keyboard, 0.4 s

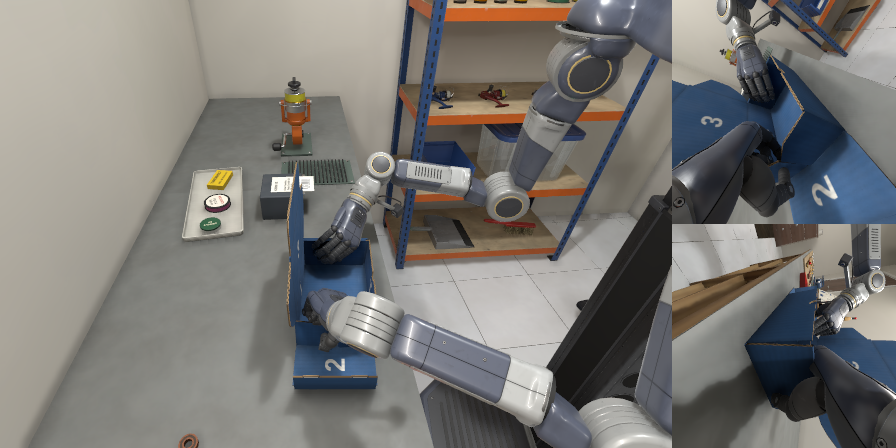R -19 588 636, -68 72 -8, 6 -6 -100, 4, tips 18 35 125, 20 54 125, 4 54 125, -12 54 122, -28 55 110. L -22 585 422, -39 92 4, 5 6 -100, 2, tips 16 -34 105, 20 -51 106, 6 -50 69, -10 -43 57, -22 -41 52. Base. Camera 616, 1 61 79, 100 -1 0

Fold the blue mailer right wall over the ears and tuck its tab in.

R> d4 r1 i4 e4 l3 x4 L> r2 s1 z23 thumb -1 13 -1 index -3 -21 1 middle 0 5 4 ring 0 3 7 little 0 1 4
